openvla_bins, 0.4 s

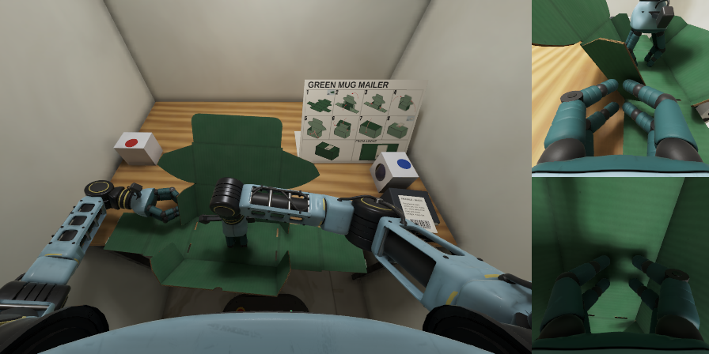R -82 174 601, 0 59 81, -5 -81 59, 28, tips 19 -21 131, 19 23 131, -19 20 131, -19 -24 131. L -267 94 614, 96 18 20, -3 81 -58, 5, tips 18 11 130, 19 -11 128, -19 -9 129, -19 11 129. Base. Head 0 54. Camera 1387, 0 -58 -81

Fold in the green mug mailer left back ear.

128 128 128 128 128 128 67 128 126 128 128 129 129 128 129 128 128 128 128 138 122 132 128 123 132 0 128 105 114 128 157 105 128 158 105 128 98 105 128 128 128 128 128
